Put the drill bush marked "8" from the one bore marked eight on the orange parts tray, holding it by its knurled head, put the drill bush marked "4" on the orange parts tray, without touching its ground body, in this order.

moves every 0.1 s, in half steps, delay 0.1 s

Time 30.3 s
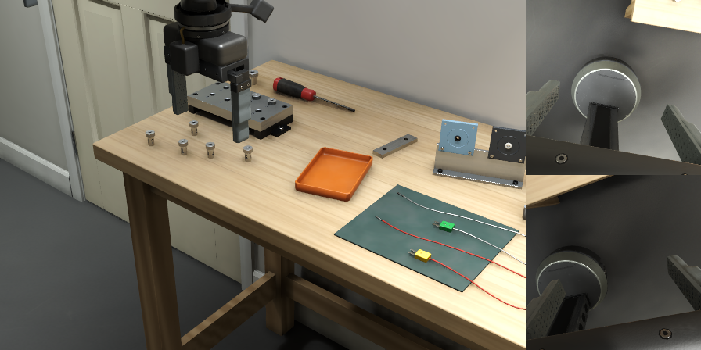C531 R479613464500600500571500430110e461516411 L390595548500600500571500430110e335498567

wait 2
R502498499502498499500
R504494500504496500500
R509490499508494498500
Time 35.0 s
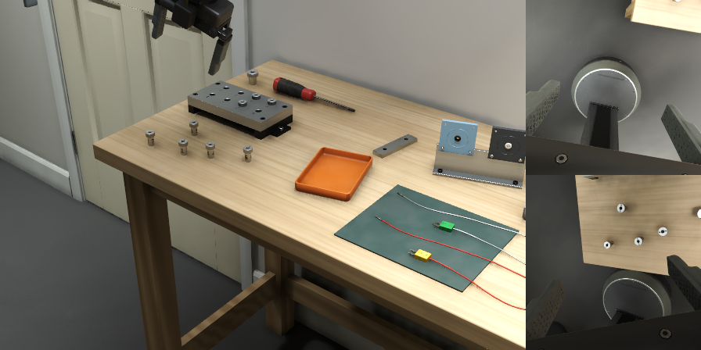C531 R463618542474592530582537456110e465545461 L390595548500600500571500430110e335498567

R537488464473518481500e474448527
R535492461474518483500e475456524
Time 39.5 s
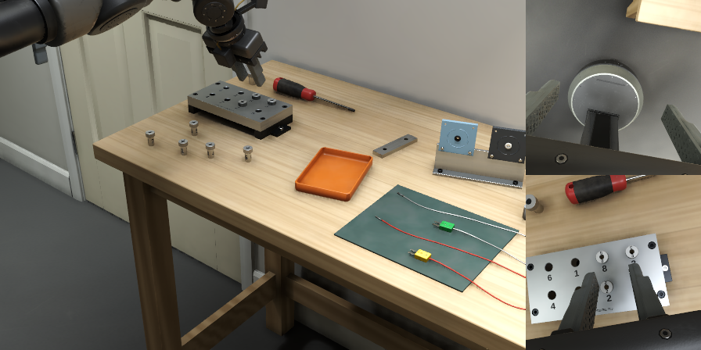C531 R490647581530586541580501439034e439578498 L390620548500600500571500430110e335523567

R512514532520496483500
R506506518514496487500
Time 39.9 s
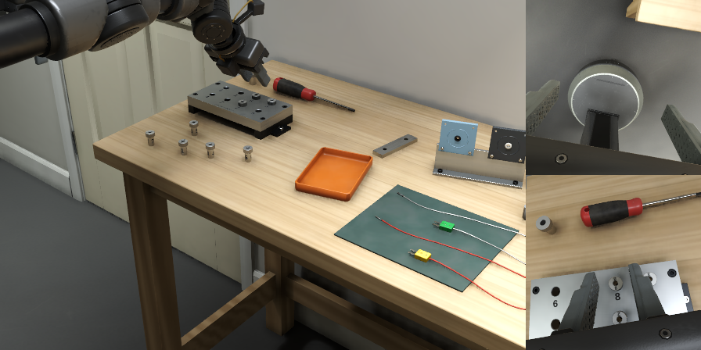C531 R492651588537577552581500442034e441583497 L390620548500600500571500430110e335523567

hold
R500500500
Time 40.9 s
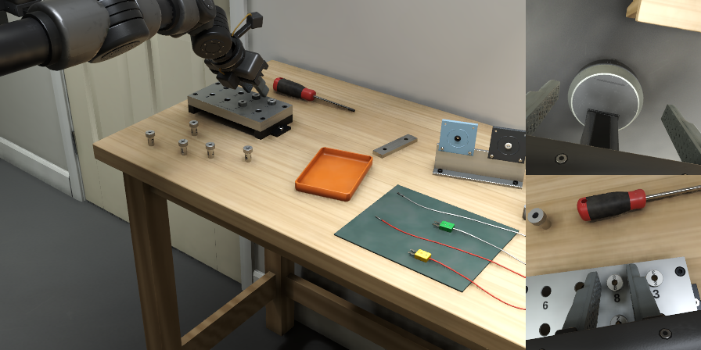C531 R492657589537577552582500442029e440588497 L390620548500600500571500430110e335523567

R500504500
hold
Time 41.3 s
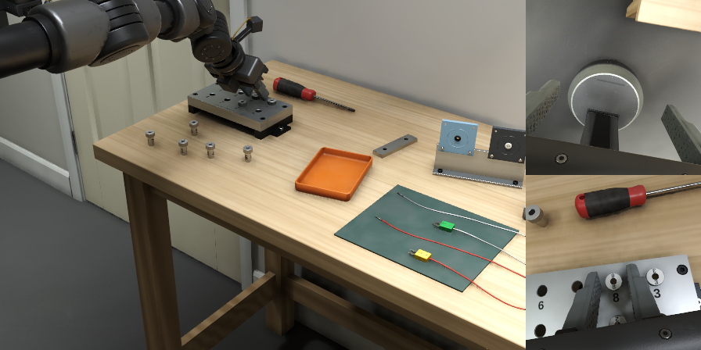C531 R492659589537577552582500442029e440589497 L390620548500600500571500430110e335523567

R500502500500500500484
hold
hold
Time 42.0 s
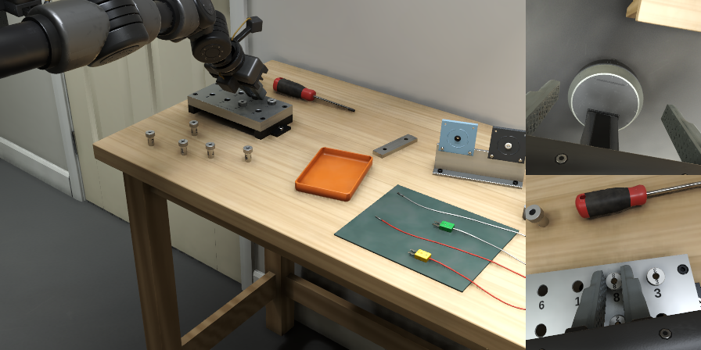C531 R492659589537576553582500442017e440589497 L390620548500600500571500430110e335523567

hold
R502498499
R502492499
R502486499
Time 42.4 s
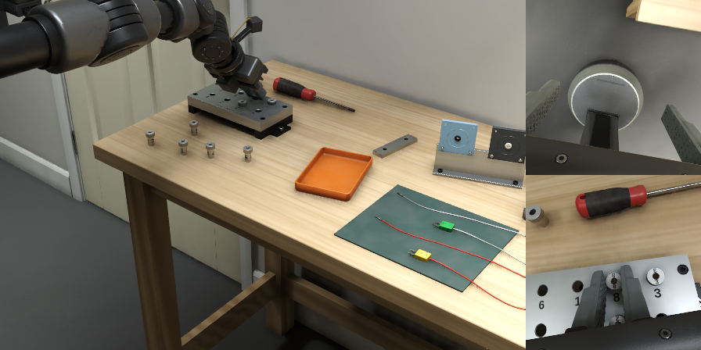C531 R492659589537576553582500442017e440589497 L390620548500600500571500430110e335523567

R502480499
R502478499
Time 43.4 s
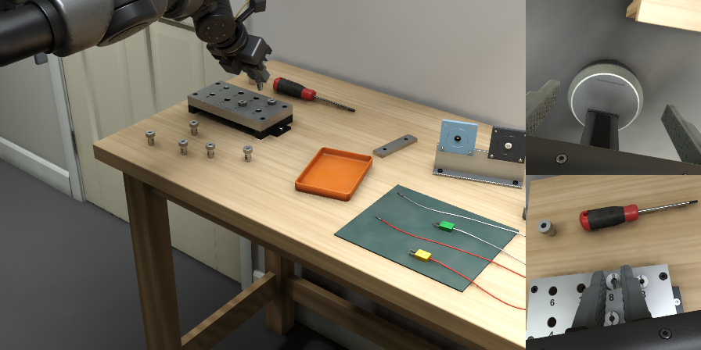C531 R495648585536577553583500444017e446579492 L390620548500600500571500430110e335523567

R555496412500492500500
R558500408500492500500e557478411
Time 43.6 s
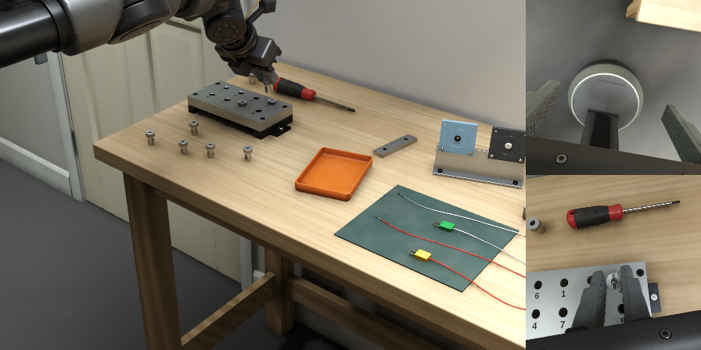C531 R499646578535577554584500445017e452576484 L390620548500600500571500430110e335523567

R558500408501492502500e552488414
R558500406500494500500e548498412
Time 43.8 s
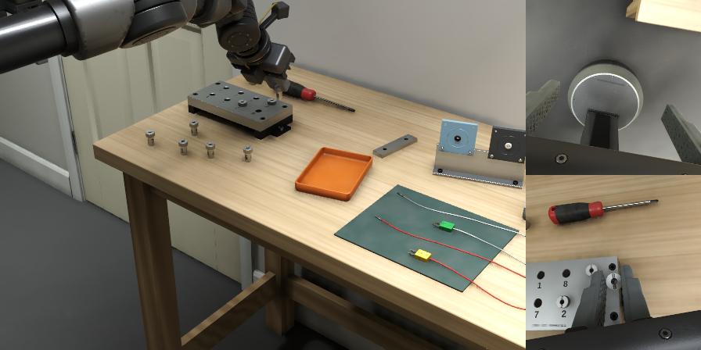C531 R505646569533577555585500448017e458574476 L390620548500600500571500430110e335523567

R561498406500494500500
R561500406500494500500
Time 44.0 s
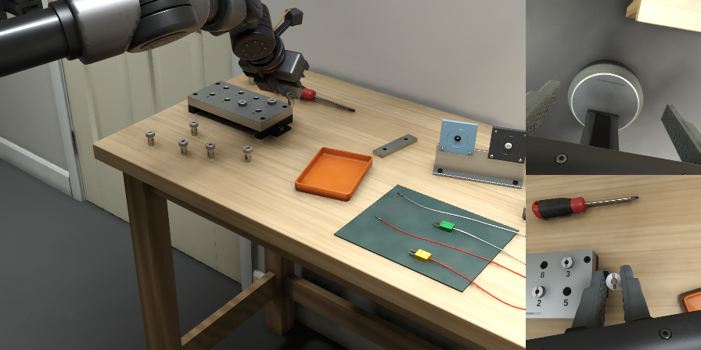C531 R510646560532577556586500450017e463574467 L390620548500600500571500430110e335523567

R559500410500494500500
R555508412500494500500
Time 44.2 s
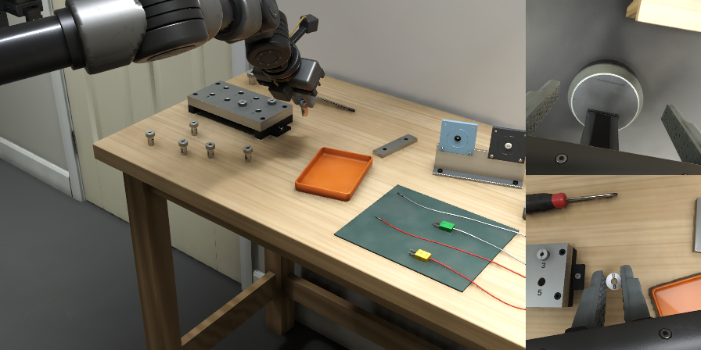C531 R516646551531577556587500451017e466574459 L390620548500600500571500430110e335523567

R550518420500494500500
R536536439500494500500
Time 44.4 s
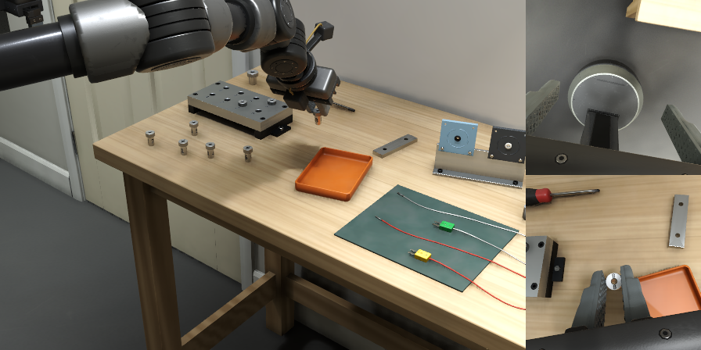C531 R522647542530577557588500453017e469575452 L390620548500600500571500430110e335523567

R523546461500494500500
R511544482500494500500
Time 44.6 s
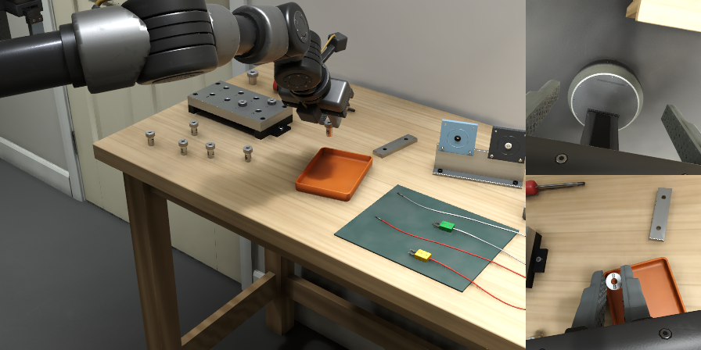C531 R526650535529577557589500455017e470577447 L390620548500600500571500430110e335523567

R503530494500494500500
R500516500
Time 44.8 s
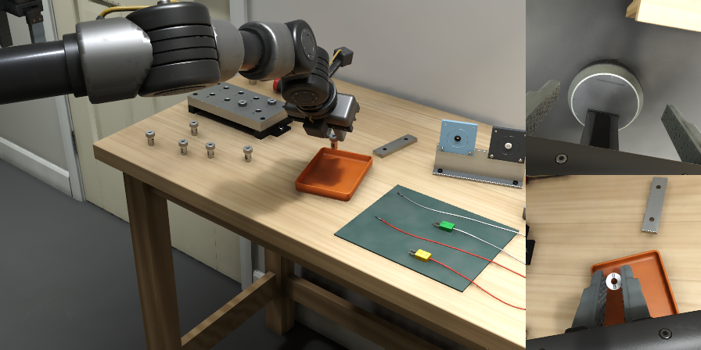C531 R528655533527577558590500457017e471580446 L390620548500600500571500430110e335523567

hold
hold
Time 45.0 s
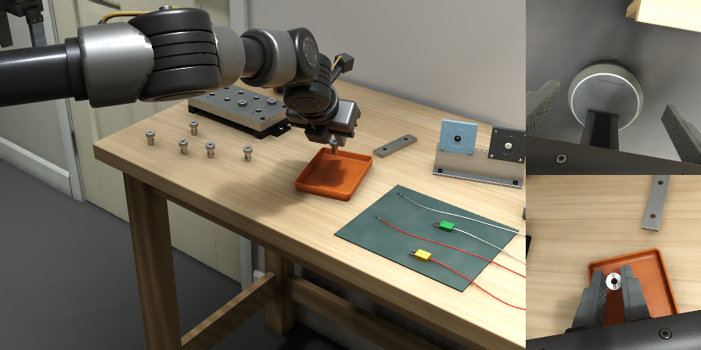C531 R528657533526577558591500458017e471581446 L390620548500600500571500430110e335523567

hold
R499508498
R499516498
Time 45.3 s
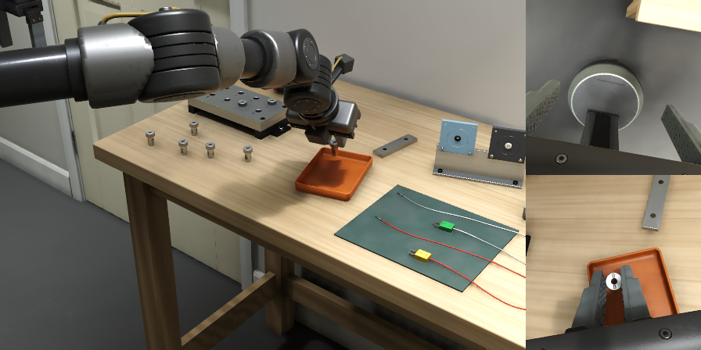C531 R528657533526577558591500458017e471582446 L390620548500600500571500430110e335523567

R500522500
R500522500
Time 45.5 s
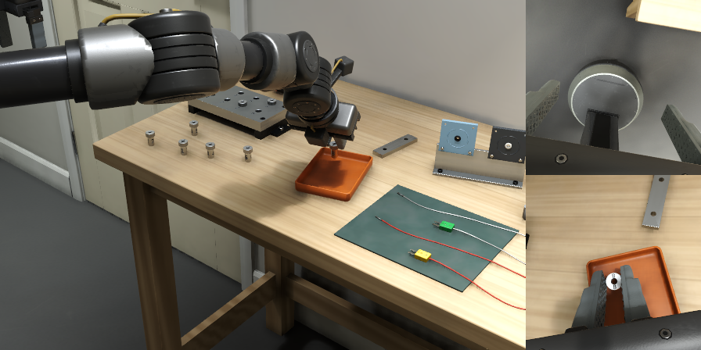C531 R527658533526577558591500458017e471583446 L390620548500600500571500430110e335523567

R498516501
R500512500
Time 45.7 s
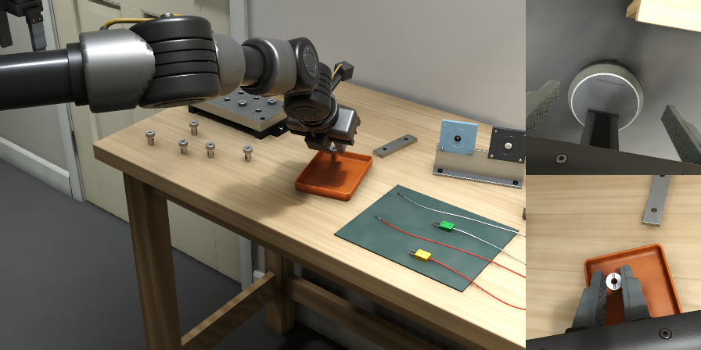C531 R528661533526577558591500458017e471585447 L390620548500600500571500430110e335523567

R500508500
R500506500
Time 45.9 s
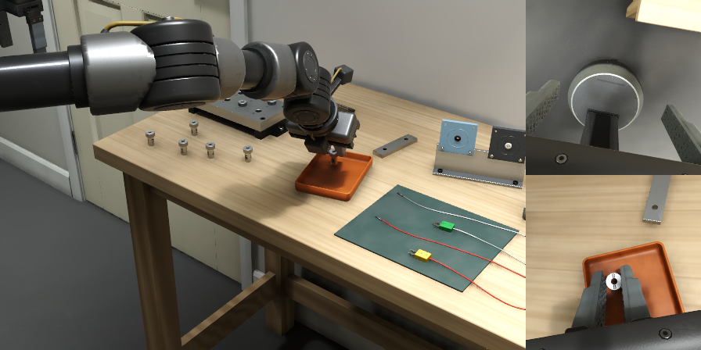C531 R528662533526577558591500458017e471585447 L390620548500600500571500430110e335523567

hold
hold
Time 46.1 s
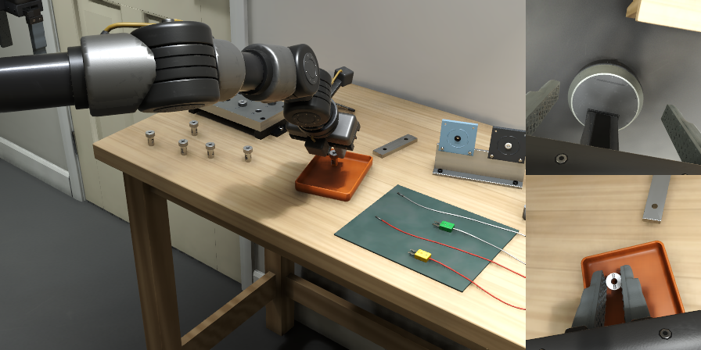C531 R528662533527577559591500458017e471586447 L390620548500600500571500430110e335523567

R498502501500498500514
hold
hold
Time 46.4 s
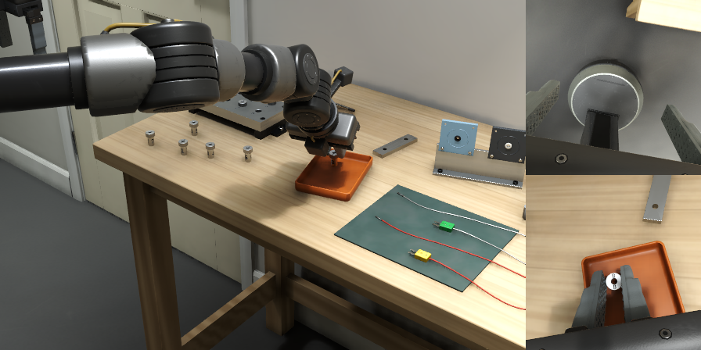C531 R527662533526576559591500459017e471586447 L390620548500600500571500430110e335523567

hold
hold
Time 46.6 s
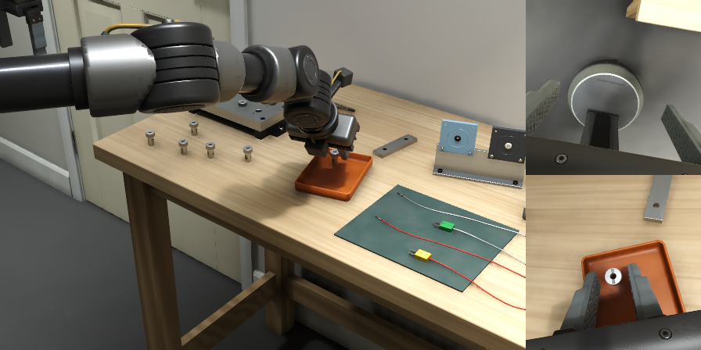C531 R527663533526577559591500459031e471586447 L390620548500600500571500430110e335523567

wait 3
R500488500
R497474499
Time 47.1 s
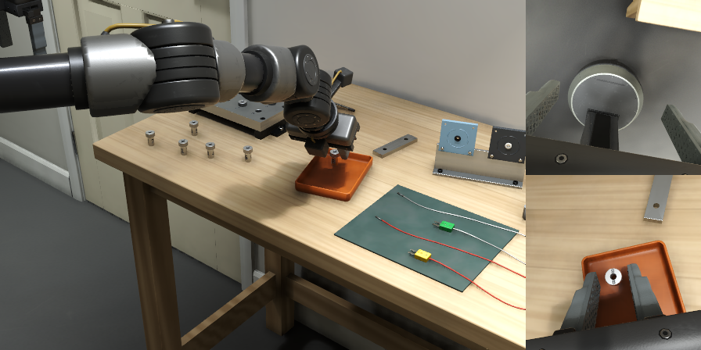C531 R527663533526577559591500459031e471586447 L390620548500600500571500430110e335523567

R487456501495500503500
R470450504489500504500
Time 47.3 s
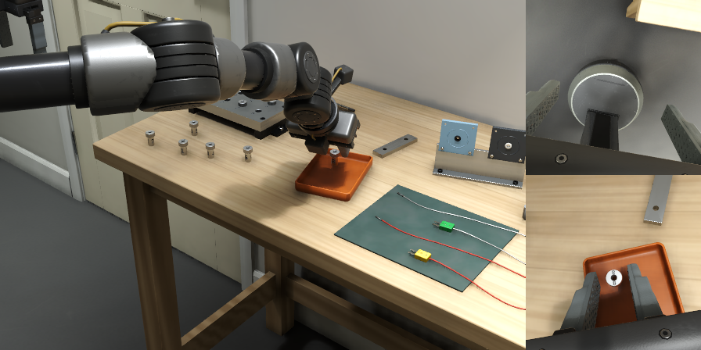C531 R527660533526577559591500459031e471584447 L390620548499600500571500430110e335523567

R438458513485500506500
R409480518483500507500
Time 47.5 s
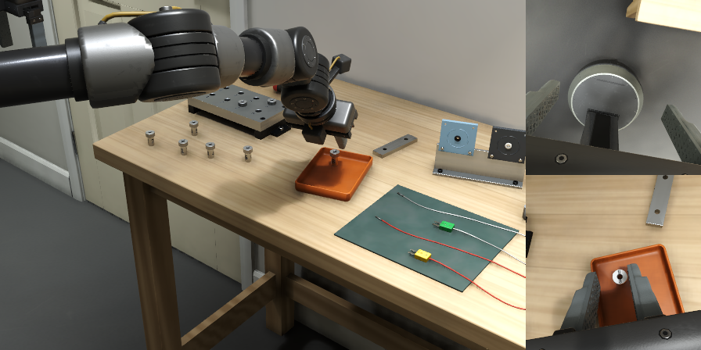C531 R525656533525579557591500459031e471580447 L390620548499600500571500430110e335523567

R389494523482500508500
R382500525482498508500e488464530
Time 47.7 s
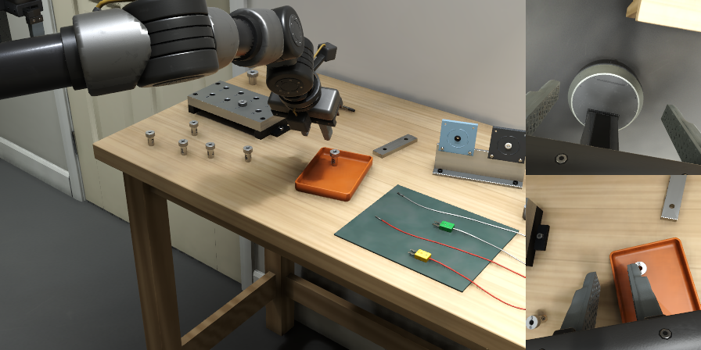C531 R517653535523582552591500459031e470576447 L390620548500600500571500430110e335523567

R380502524482498508500e485466541
R380502524482498508500e482470548
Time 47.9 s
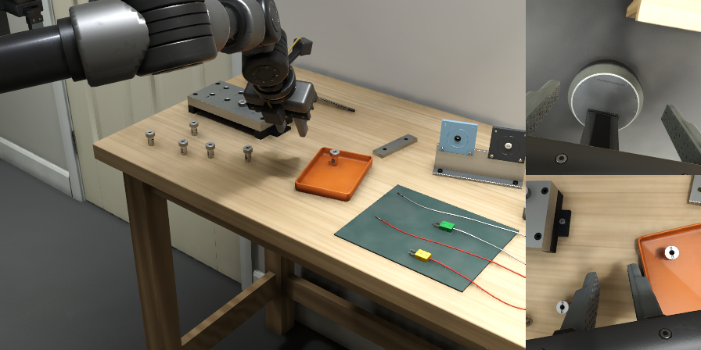C531 R506653537521585547591500459031e469573450 L390620548499600500571500430110e335523567

R384502524482500508500e479476552
R392502521482500508500
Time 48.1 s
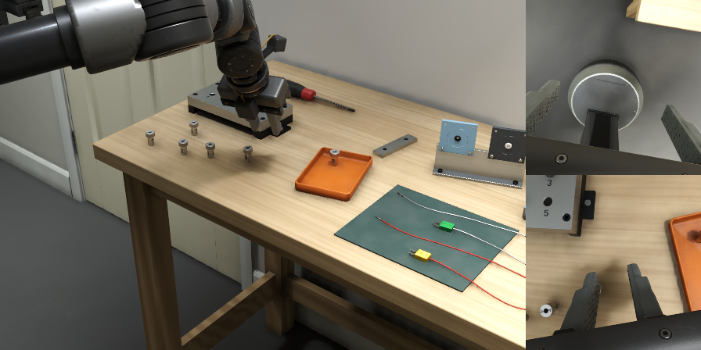C531 R491653540518589541592500460031e467569456 L390620548500600500571500430110e335523567

R406504518482500508500
R425504514482498508500
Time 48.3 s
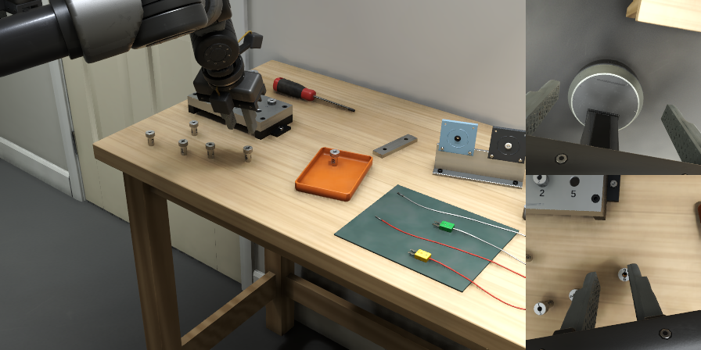C531 R484653542516592537591500459031e465568459 L390620548500600500571500430110e335523567

R445508509482498508500
R464510505482498508500
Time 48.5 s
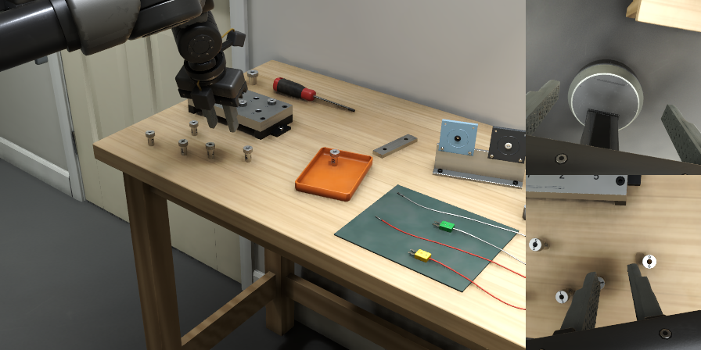C531 R476654543514594531592500460031e463567464 L390620548500600500571500430110e335523567

R482508501
R493502500495500503500
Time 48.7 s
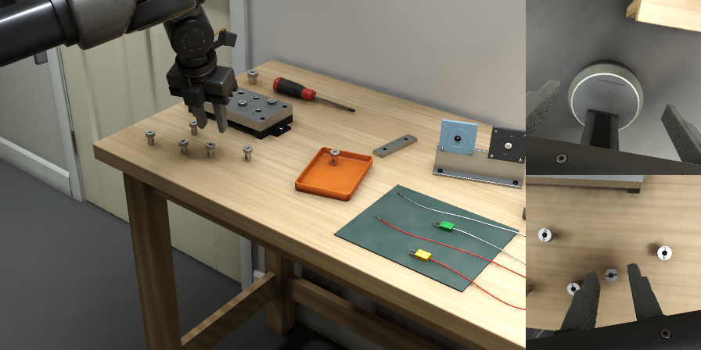C531 R472655544511596526592500460031e461566468 L390620548500600500571500430110e335523567

R499500498
hold
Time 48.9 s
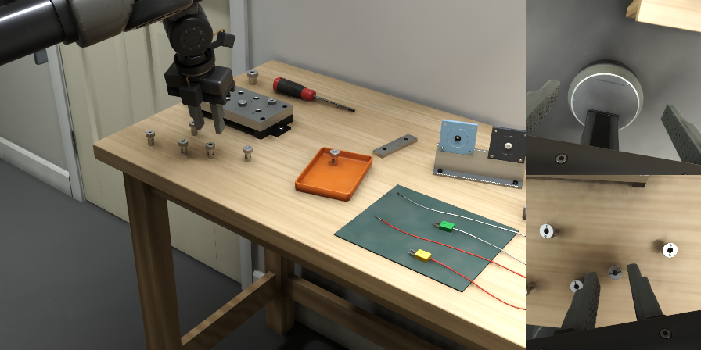C531 R471655544510597524592500460031e460566469 L390620548500600500571500430110e335523567

hold
R500514500500500500497
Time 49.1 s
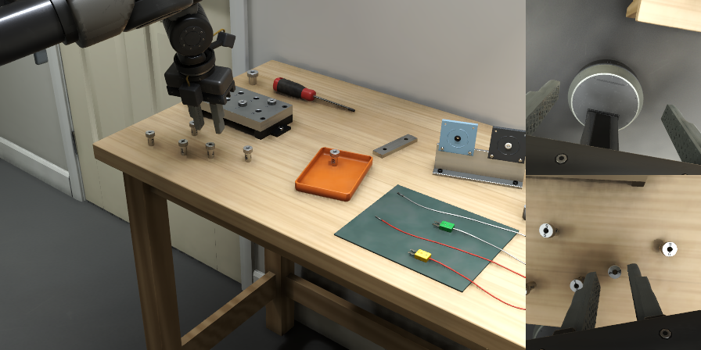C531 R471655544510597524592500460031e460566470 L390620548500600500571500430110e335523567

R500526500500500500497
R500534500
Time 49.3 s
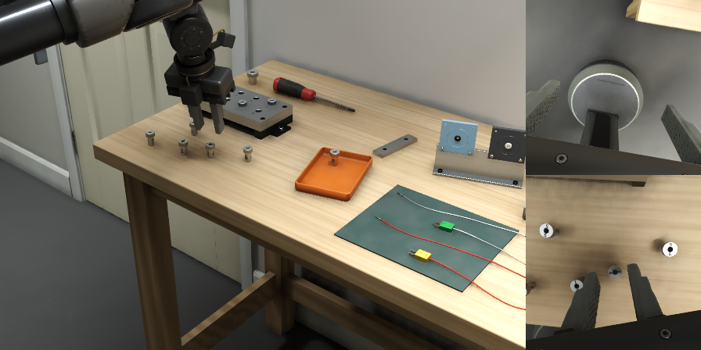C531 R471656544510597524592500460028e460567470 L390620548500600500571500430110e335523567

R500530500
R500526500
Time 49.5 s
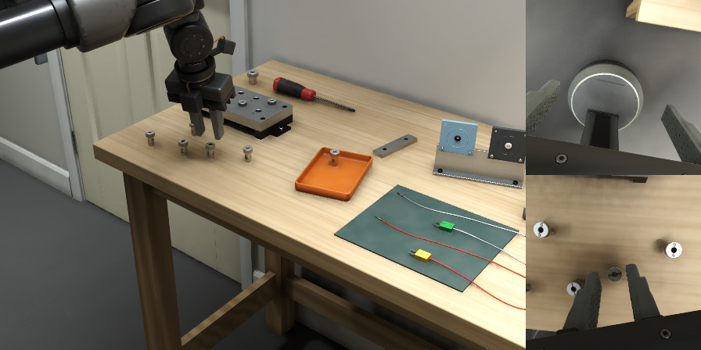C531 R471659544510597524592500460028e460569470 L390620548500600500571500430110e335523567

R500520500
R500514500
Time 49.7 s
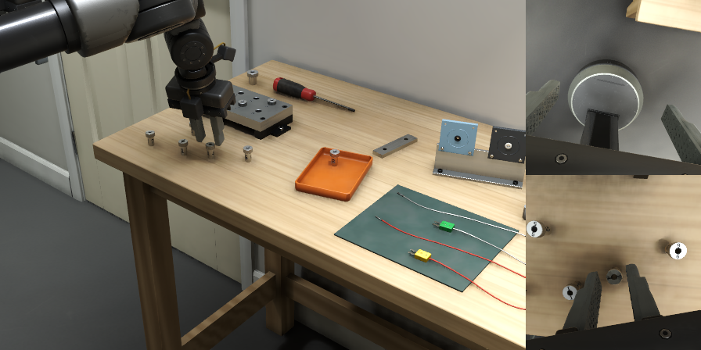C531 R471662544510597523592500460028e461571471 L390620548500600500571500430110e335523567

R500510500
R500504500e498496501
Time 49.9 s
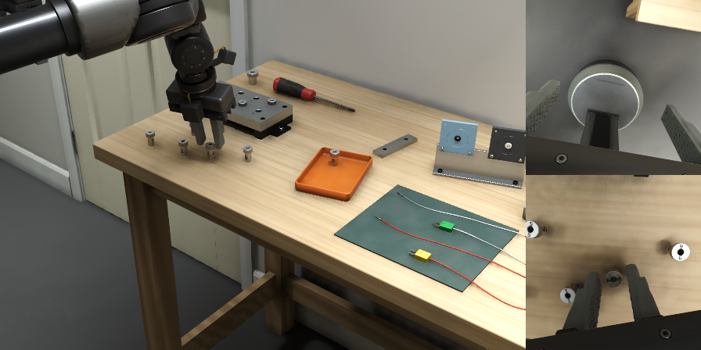C531 R471663544510597524592500460028e461572471 L390620548500600500571500430110e335523567

hold
hold
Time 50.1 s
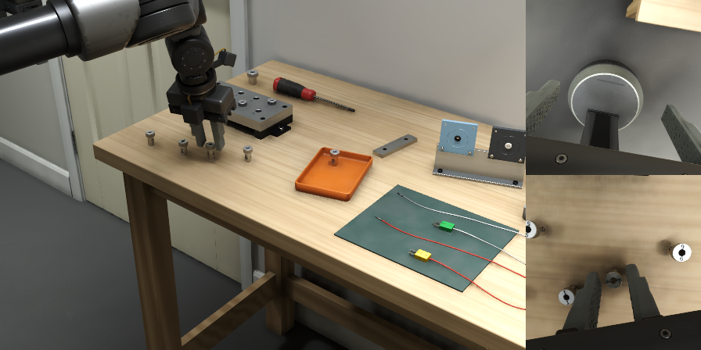C531 R471664544510597524592500460028e461572471 L390620548500600500571500430110e335523567

R500498500500500500484
R500500500
